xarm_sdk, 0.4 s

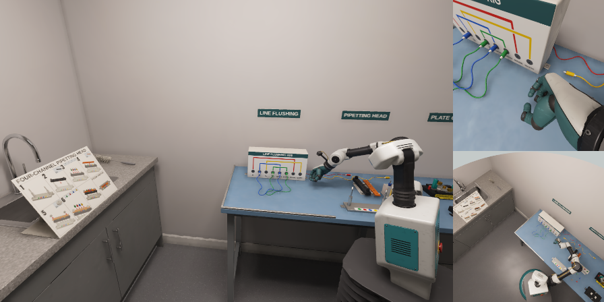R 561 -365 52, 16 53 -83, 72 -64 -27, 6, tips 17 32 106, 18 62 108, 7 44 74, -10 40 66, -21 39 59. Base. Camera 22 954 746, 66 -67 -34, -71 -70 0
arm.set_servo_cartesian([560.7, -365.4, 52.2, -161.9, -28.8, 39.1])
arm.set_gripper_position(57)
arm.move_thumb(17.1, 31.6, 106.3)
arm.move_index(17.8, 62.2, 108.1)
arm.move_middle(6.6, 43.9, 73.7)
arm.move_ring(-9.9, 40.4, 65.7)
arm.move_little(-21.4, 38.5, 59.0)
base.move(0.0, 0.0, 0.0)

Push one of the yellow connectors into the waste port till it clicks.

arm.set_servo_cartesian([559.2, -364.8, 29.7, -162.1, -28.9, 39.3])
arm.move_index(17.6, 61.9, 108.1)
arm.move_middle(6.5, 44.0, 73.9)
arm.move_ring(-10.0, 40.6, 65.6)
arm.move_little(-21.0, 38.6, 58.9)
base.move(-0.1, -0.2, 0.0)
